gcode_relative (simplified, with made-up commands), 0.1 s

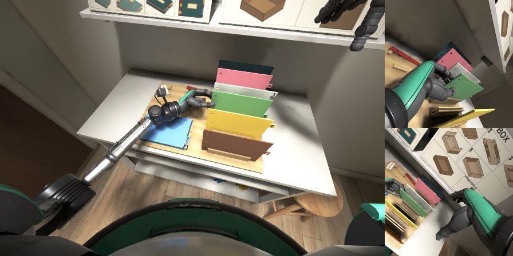R 413 -268 412, 0 0 -100, 100 0 0, 96, tips 15 -12 123, 21 106 124, 4 106 125, -13 107 122, -28 104 102. L 493 -66 134, -14 -99 -6, -99 14 -1, 17, tips 15 -31 124, 24 -63 125, 6 -63 125, -10 -40 66, -21 -39 59. Base. Head 1 52. Camera 103 2 526, 55 1 -83, 2 -100 0

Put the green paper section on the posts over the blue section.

T2 G91 G1 X1.0 Y0.9 Z-0.2 A0.0 B0.0 C0.0 S7.3
T2 M100 (thumb) -0.1 -2.5 0.0
T2 M100 (index) 0.0 2.5 0.0
T2 M100 (middle) 0.5 2.5 0.0
